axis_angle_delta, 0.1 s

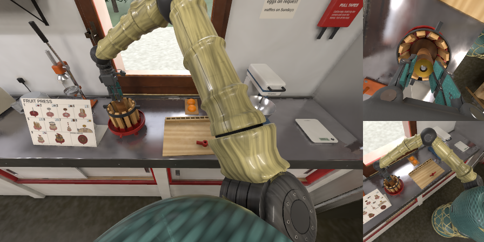R 893 -203 274, 0 -1 -100, -84 54 -1, 41. Base. Head -40 45. Camera 113 -53 753, 54 -45 -71, -64 -77 0

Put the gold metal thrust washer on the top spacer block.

position: 0.0 0.0 -0.2; gripper: 3.2
base: 0.0 0.0 0.0
head: 0.1 0.0
